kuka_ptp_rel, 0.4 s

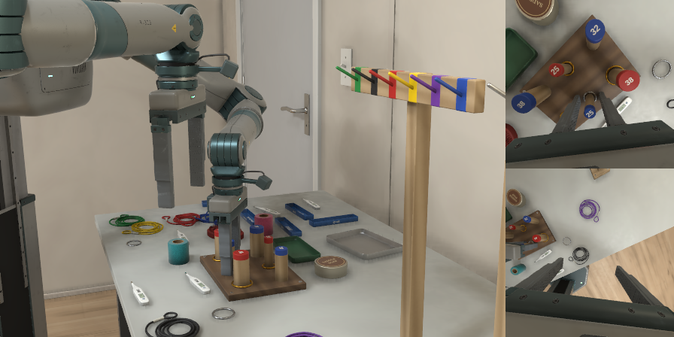R joints 83 51 -88 129 84 -90 78, 468 -233 1061, 0 0 -100, 0 -100 0, 128. L joints 52 27 -90 110 52 -85 84, 446 78 808, 0 0 -100, 0 -100 0, 46. Torso joints 843. Base. Camera 851 -1173 1317, -26 94 -22, 96 26 -2

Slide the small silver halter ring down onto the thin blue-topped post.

L: PTP_REL {A1 1.43, A2 0.34, A3 1.07, A4 2.59, A5 1.76, A6 -2.30, A7 1.10}
